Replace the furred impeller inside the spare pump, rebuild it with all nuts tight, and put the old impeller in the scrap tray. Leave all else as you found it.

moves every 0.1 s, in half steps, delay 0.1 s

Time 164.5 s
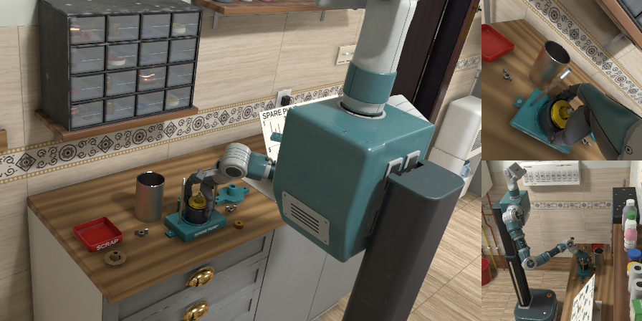C527 R495695550500600500433500574073t515503624i524591625m506591625r490543556l478542551e595650523

Ri500502500l500499503
R500496497r500500503l501499505
R500480497r500500502l501499504
R500460497r500500502l501500504
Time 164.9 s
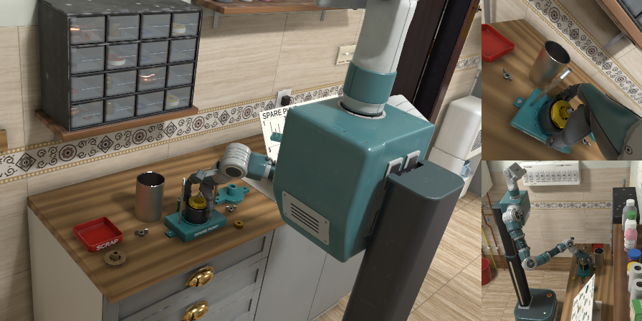C527 R495695550500600500433500574085t515497624i524596625m506596626r490540562l478539555e595650523

R500428497r500500502l500500502
R500404497r500500502
R503386497r500500502
R513386500t500504500i500497500m500498500
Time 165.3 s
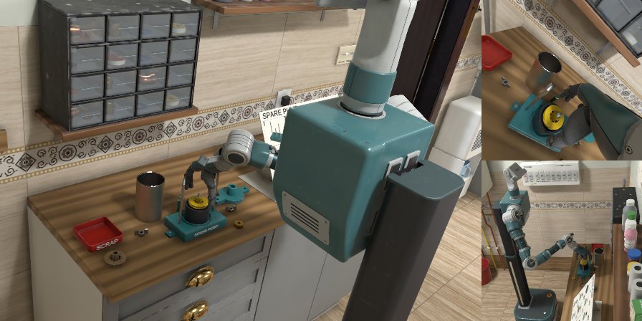C527 R496682550499600500433500574085t515497624i524596625m506596626r490540565l479539559e595648526

R546410505t500509500i500491500m500492500
R580440511t500513500i500488500m500488500e572462523
R605464516t500513500i500488500m500488500
R611476517t500512500i500488500m500488500
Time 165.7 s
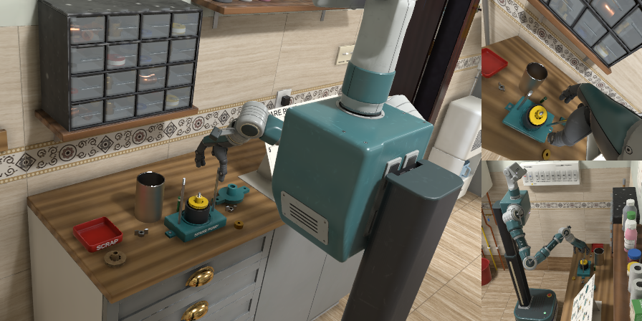C527 R504664552499600500433500574068t515505624i524588625m506589626r490540566l479539559e600642531

R604498515t500501500i500499500m500499500
R590524514t500506500i500497500m500497499r500500499
R555566509t500500501i500498500m500497500r500500501
R521600500t500504500i500495500m500495500
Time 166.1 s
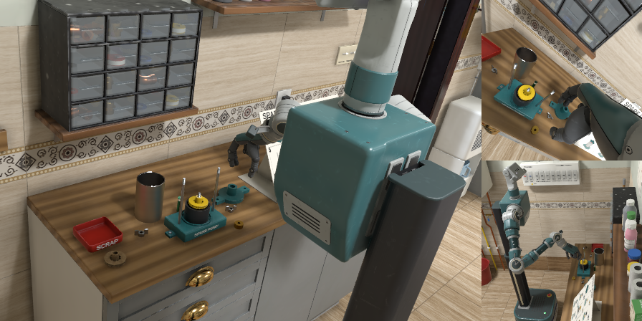C527 R525663555499600500433499574052t515514624i524580625m506581625r490540566l479539559e623633530

R500620497t500503500i500496500m500495500r500500501
R497620497t500508499i500496500r500500499
R500616497t500501500i500499500r500500499
R502608496t500505499i500497499m500497499
